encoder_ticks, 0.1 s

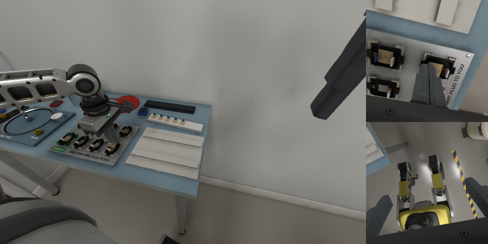R joints 140 34 -89 112 -41 100 -98, 267 -97 334, 0 0 -100, 0 -100 0, 110. L joints 68 94 -74 127 87 -84 -45, 301 380 47, 0 0 -100, -98 -20 0, 0. Torso joints 327. Base. Head 25 42. Camera 116 35 407, 67 31 -67, 42 -91 0
3639,2439,1030,3318,1587,3185,935,110,2820,3116,1205,3493,3042,1090,1532,0,327,0,0,2048,2333,2527

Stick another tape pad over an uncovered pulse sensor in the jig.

3640,2439,1030,3318,1587,3185,935,110,2819,3118,1204,3494,3042,1091,1531,0,327,0,0,2048,2333,2527
